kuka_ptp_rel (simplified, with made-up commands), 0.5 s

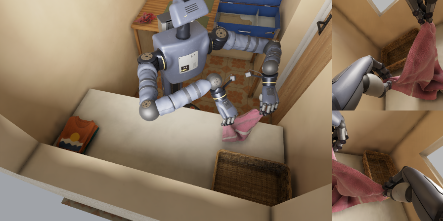R joints 95 24 -80 112 56 -91 78, 527 -6 281, 11 2 -99, 99 13 12, 0, tips 14 44 125, 23 56 127, 4 46 125, -13 47 122, -28 49 109. L joints 69 60 -56 118 67 -66 27, 544 193 250, 16 -9 -98, -86 47 -19, 3, tips 13 -42 122, 20 -59 125, 4 -60 125, -13 -55 122, -28 -57 109. Torso joints 657. Base. Camera 861 -452 1110, -53 20 -82, 43 90 -6

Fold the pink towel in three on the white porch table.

R: PTP_REL {A1 2.44, A2 4.91, A3 3.36, A4 4.08, A5 2.18, A6 -1.20, A7 -2.36}
L: PTP_REL {A1 4.73, A2 -3.46, A3 1.08, A4 4.97, A5 -4.05, A6 -9.52, A7 12.45}
L: GRIP(0.0)
